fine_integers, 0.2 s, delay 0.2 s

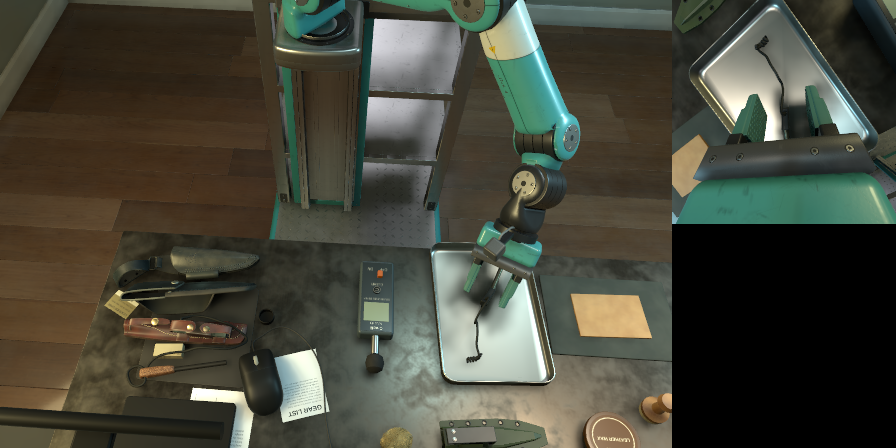R 715 216 64, 58 -27 -77, -43 -90 0, 50. Camera 1139 -16 855, -56 -3 -83, -6 100 1
71498,21591,6359,27507,-6233,10011,4952

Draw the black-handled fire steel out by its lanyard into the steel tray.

69580,22485,13720,27510,-6231,10014,5952
